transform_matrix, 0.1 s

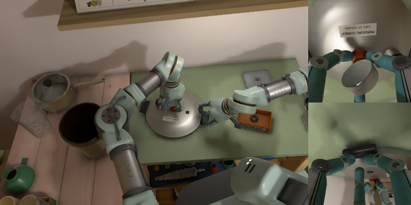R 492 -97 40, 47 32 -83, -16 95 28, 18, tips 0 -17 146, 15 9 146, -15 8 146. L 564 10 66, 0 0 -100, 15 99 0, 27, tips 0 21 146, 19 -11 146, -19 -11 146. Base. Camera -18 187 962, 57 -10 -82, -31 -95 -10
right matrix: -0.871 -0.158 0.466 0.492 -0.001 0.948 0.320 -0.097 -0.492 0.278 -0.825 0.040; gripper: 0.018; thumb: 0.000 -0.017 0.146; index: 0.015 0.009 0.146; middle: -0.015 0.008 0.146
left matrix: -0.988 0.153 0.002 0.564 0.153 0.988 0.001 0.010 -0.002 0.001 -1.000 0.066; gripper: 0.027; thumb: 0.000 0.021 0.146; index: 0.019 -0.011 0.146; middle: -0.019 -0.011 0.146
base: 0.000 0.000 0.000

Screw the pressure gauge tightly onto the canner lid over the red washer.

right matrix: -0.875 -0.154 0.459 0.492 0.001 0.947 0.320 -0.097 -0.484 0.280 -0.829 0.036; gripper: 0.023; thumb: 0.000 -0.024 0.149; middle: -0.015 0.009 0.147
left matrix: -0.988 0.155 0.001 0.564 0.155 0.988 0.001 0.010 -0.001 0.001 -1.000 0.066; gripper: 0.021; thumb: 0.000 0.017 0.147; index: 0.017 -0.010 0.146; middle: -0.015 -0.009 0.146
